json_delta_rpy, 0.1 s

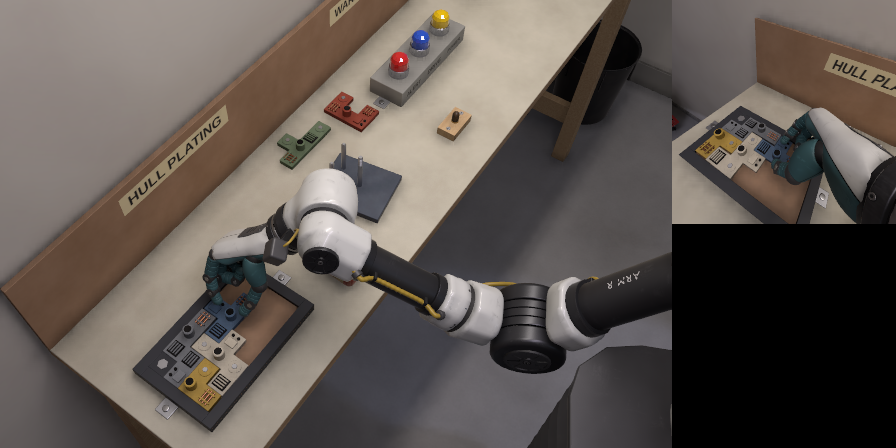R 607 -176 50, 11 44 -89, 97 -24 0, 15, tips 15 26 124, 15 68 125, 6 44 67, -10 41 60, -21 40 54. Base. Camera 368 270 945, 11 -56 -82, -98 -18 0

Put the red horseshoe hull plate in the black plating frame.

{"arm": {"grip": 0.15, "middle": {"middle_x": 0.0, "middle_y": 1.1, "middle_z": -0.1}}}
